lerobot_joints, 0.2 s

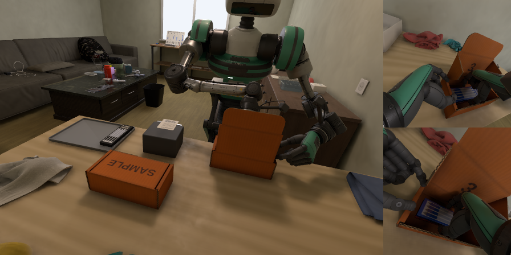R joints 69 9 -77 89 23 -91 80, 522 75 33, -1 0 -100, 99 -13 -1, 34, tips 15 13 125, 15 80 126, 7 45 65, -10 41 57, -22 41 52. L joints 10 36 -2 106 80 -50 22, 522 175 73, 4 -85 -53, -100 -3 -3, 22, tips 20 -21 124, 19 -73 125, 6 -44 72, -10 -41 64, -21 -39 58. Torso joints 213. Base. Camera 1093 17 412, -86 -19 -46, -26 96 8
{"right_j1.pos": 68.9, "right_j2.pos": 8.7, "right_j3.pos": -77.0, "right_j4.pos": 89.3, "right_j5.pos": 23.5, "right_j6.pos": -91.0, "right_j7.pos": 80.1, "right_grip.pos": 35, "right_thumb_x.pos": 15.3, "right_thumb_y.pos": 13.4, "right_thumb_z.pos": 124.6, "right_index_x.pos": 15.0, "right_index_y.pos": 79.6, "right_index_z.pos": 125.6, "right_middle_x.pos": 6.5, "right_middle_y.pos": 44.7, "right_middle_z.pos": 64.9, "right_ring_x.pos": -9.8, "right_ring_y.pos": 41.0, "right_ring_z.pos": 57.2, "right_little_x.pos": -22.3, "right_little_y.pos": 41.4, "right_little_z.pos": 52.1, "left_j1.pos": 10.0, "left_j2.pos": 36.0, "left_j3.pos": -2.1, "left_j4.pos": 106.2, "left_j5.pos": 79.7, "left_j6.pos": -50.0, "left_j7.pos": 21.8, "left_grip.pos": 23, "left_thumb_x.pos": 20.3, "left_thumb_y.pos": -21.0, "left_thumb_z.pos": 124.2, "left_index_x.pos": 18.6, "left_index_y.pos": -73.4, "left_index_z.pos": 124.6, "left_middle_x.pos": 6.4, "left_middle_y.pos": -43.6, "left_middle_z.pos": 72.5, "left_ring_x.pos": -9.6, "left_ring_y.pos": -40.9, "left_ring_z.pos": 64.3, "left_little_x.pos": -20.9, "left_little_y.pos": -39.1, "left_little_z.pos": 58.3, "t1.pos": 213.0, "forward.pos": 0.0, "left.pos": 0.0, "turn_left.pos": 0.0}

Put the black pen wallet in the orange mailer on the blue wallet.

{"right_j1.pos": 69.6, "right_j2.pos": 8.4, "right_j3.pos": -76.2, "right_j4.pos": 89.5, "right_j5.pos": 24.2, "right_j6.pos": -92.0, "right_j7.pos": 79.5, "right_grip.pos": 34, "right_thumb_x.pos": 15.3, "right_thumb_y.pos": 14.4, "right_thumb_z.pos": 124.5, "right_index_x.pos": 15.0, "right_index_y.pos": 79.8, "right_index_z.pos": 125.6, "right_middle_x.pos": 6.5, "right_middle_y.pos": 43.7, "right_middle_z.pos": 72.9, "right_ring_x.pos": -9.8, "right_ring_y.pos": 40.1, "right_ring_z.pos": 62.2, "right_little_x.pos": -21.3, "right_little_y.pos": 39.4, "right_little_z.pos": 58.1, "left_j1.pos": 10.3, "left_j2.pos": 36.0, "left_j3.pos": -3.1, "left_j4.pos": 105.2, "left_j5.pos": 78.9, "left_j6.pos": -50.7, "left_j7.pos": 22.0, "left_grip.pos": 26, "left_thumb_x.pos": 15.3, "left_thumb_y.pos": -19.5, "left_thumb_z.pos": 124.3, "left_index_x.pos": 15.2, "left_index_y.pos": -74.3, "left_index_z.pos": 125.0, "left_middle_x.pos": 6.4, "left_middle_y.pos": -43.7, "left_middle_z.pos": 72.6, "left_ring_x.pos": -9.7, "left_ring_y.pos": -41.0, "left_ring_z.pos": 63.6, "left_little_x.pos": -21.4, "left_little_y.pos": -39.1, "left_little_z.pos": 57.6, "t1.pos": 212.4, "forward.pos": 0.0, "left.pos": 0.0, "turn_left.pos": 0.0}
